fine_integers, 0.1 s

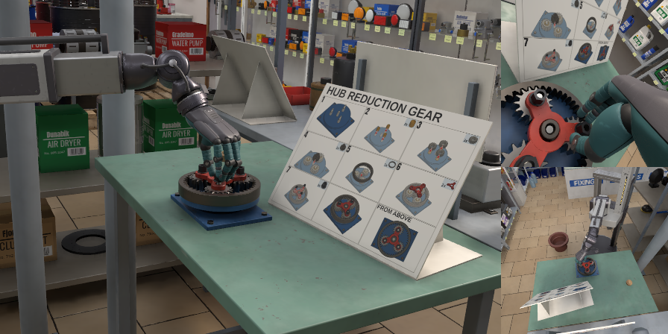R 715 168 98, 1 -1 -100, 95 -31 1, 24, tips 15 28 122, 21 67 123, 4 67 123, -13 67 120, -28 69 108. Base. Camera 982 -986 480, -17 94 -30, 98 19 5
71451,16757,9823,25362,18361,78,2444,1513,2778,12230,2132,6727,12303,375,6719,12312,-1254,6748,11952,-2769,6912,10811,0,0,0

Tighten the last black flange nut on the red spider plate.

71875,18812,9801,25369,18371,-11,2441,1537,2793,12235,2135,6730,12311,373,6708,12316,-1251,6755,11949,-2777,6901,10786,2,5,-1
